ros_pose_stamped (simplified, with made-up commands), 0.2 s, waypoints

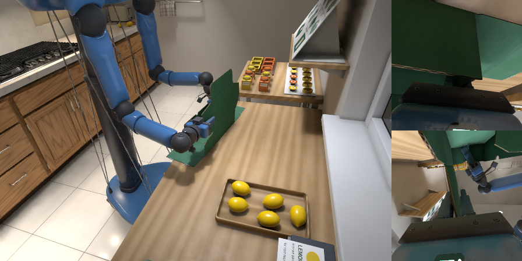R 492 -130 147, 24 96 -10, -97 24 -7, 20. L 503 116 20, 44 -11 -89, 22 97 -1, 7. Base. Camera 742 -1034 728, -28 78 -56, 95 29 -6
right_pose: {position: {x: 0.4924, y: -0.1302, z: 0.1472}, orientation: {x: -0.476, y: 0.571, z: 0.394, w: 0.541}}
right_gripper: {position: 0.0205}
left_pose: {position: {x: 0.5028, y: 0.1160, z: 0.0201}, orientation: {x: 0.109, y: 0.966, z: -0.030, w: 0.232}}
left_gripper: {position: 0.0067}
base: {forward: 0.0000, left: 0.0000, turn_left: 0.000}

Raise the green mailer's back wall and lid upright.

right_pose: {position: {x: 0.4936, y: -0.1305, z: 0.1465}, orientation: {x: -0.475, y: 0.572, z: 0.394, w: 0.540}}
right_gripper: {position: 0.0202}
left_pose: {position: {x: 0.5018, y: 0.1175, z: 0.0183}, orientation: {x: 0.107, y: 0.966, z: -0.023, w: 0.233}}
left_gripper: {position: 0.0000}
base: {forward: -0.0001, left: -0.0002, turn_left: 0.000}
